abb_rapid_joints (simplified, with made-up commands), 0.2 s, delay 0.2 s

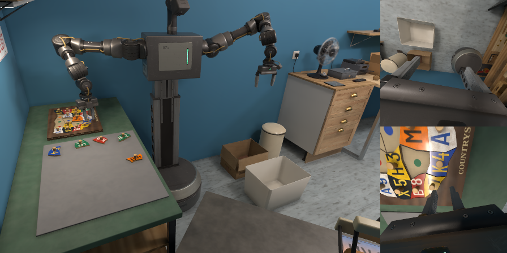R joints 77 109 -106 133 -66 -15 90, 168 -542 67, 0 0 -100, -34 94 0, 30. L joints -13 118 6 120 -69 19 129, 360 522 257, 0 0 -100, 0 -100 0, 110. Torso joints 791. Base. Camera 1589 -472 718, -82 33 -46, 35 93 4
T_ROB_R: MoveAbsJ [77.0,109.1,-105.7,132.6,-65.9,-15.1,89.5], v10, fine, tool0;
T_ROB_R: g_MoveTo 30.4;
T_ROB_L: MoveAbsJ [-12.6,117.8,6.4,120.3,-69.3,19.4,128.6], v10, fine, tool0;
T_ROB_L: g_MoveTo 110.0;
Set_torso [791.4];
Set_base [0.0,0.0,0.0];

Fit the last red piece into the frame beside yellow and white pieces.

T_ROB_R: MoveAbsJ [77.0,89.7,-98.2,126.7,-72.9,-12.4,105.1], v400, fine, tool0;
T_ROB_L: MoveAbsJ [-12.5,117.7,6.4,120.3,-69.3,19.4,128.6], v10, fine, tool0;
